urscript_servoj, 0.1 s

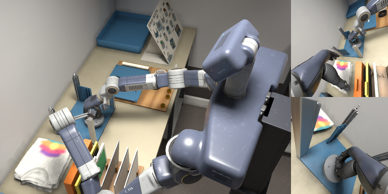R joints 12 58 -67 44 50 -44 2, 675 -64 860, 0 0 -100, 89 45 0, 12, tips 15 31 124, 23 57 126, 7 60 126, -10 42 56, -22 42 51. L joints 41 65 -53 85 65 -84 -11, 571 189 1082, 0 0 -100, -77 63 0, 96, tips 15 12 123, 21 -106 124, 4 -106 125, -13 -107 122, -28 -104 102. Torso joints 646. Base. Camera -48 700 2055, 34 -61 -72, -88 -48 0
servoj([0.2178, 1.0110, -1.1659, 0.7732, 0.8805, -0.7742, 0.0372]) # right
rq_move(223) # right
set_thumb([0.015, 0.031, 0.124]) # right
set_index([0.023, 0.057, 0.126]) # right
set_middle([0.007, 0.060, 0.126]) # right
set_ring([-0.010, 0.042, 0.056]) # right
set_little([-0.022, 0.042, 0.051]) # right
servoj([0.7236, 1.1354, -0.9266, 1.4870, 1.1396, -1.4705, -0.1991]) # left
rq_move(0) # left
set_thumb([0.015, 0.012, 0.123]) # left
set_index([0.021, -0.106, 0.124]) # left
set_middle([0.004, -0.106, 0.125]) # left
set_ring([-0.013, -0.107, 0.122]) # left
set_little([-0.028, -0.104, 0.102]) # left
set_torso([0.646])
set_base([0.000, 0.000, 0.0000])

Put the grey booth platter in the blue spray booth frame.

servoj([0.2167, 1.0086, -1.1652, 0.7685, 0.8805, -0.7696, 0.0338]) # right
rq_move(255) # right
set_thumb([0.015, 0.042, 0.121]) # right
set_index([0.022, 0.053, 0.124]) # right
set_middle([0.006, 0.054, 0.123]) # right
set_little([-0.021, 0.041, 0.052]) # right
